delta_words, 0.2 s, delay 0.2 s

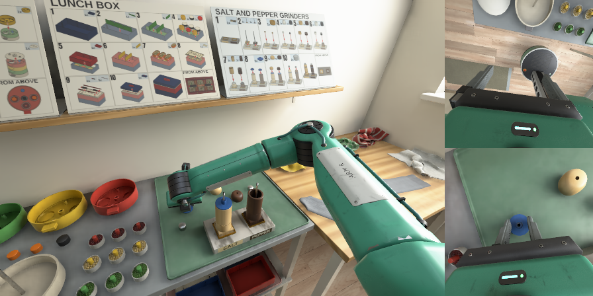R -135 536 498, -10 86 49, 98 -1 21, 36. L -459 232 28, 0 100 0, 93 0 37, 110. Base. Head -22 30. Camera 567, 0 50 86, 100 0 0

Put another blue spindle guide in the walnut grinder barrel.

R right 0 close 36 L tipaway 0 B500500500 E500500
